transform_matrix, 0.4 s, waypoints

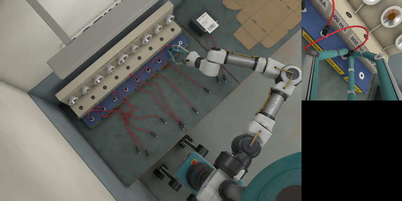R 657 -436 78, 85 0 -53, 14 -96 22, 5, tips 0 -17 197, 0 3 198, -6 2 201. Base. Camera 381 68 1525, 12 -13 -98, -76 -64 0
matrix: 0.508 0.142 0.849 0.657 0.266 -0.964 0.002 -0.436 0.819 0.225 -0.528 0.078; gripper: 0.005; thumb: 0.000 -0.017 0.197; index: 0.000 0.003 0.198; middle: -0.006 0.002 0.201
base: 0.000 0.000 0.000

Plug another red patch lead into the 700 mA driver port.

matrix: 0.509 0.142 0.849 0.656 0.281 -0.960 -0.008 -0.436 0.814 0.242 -0.528 0.065; gripper: 0.059; thumb: 0.000 0.015 0.183; index: -0.041 -0.024 0.169; middle: 0.042 -0.025 0.167
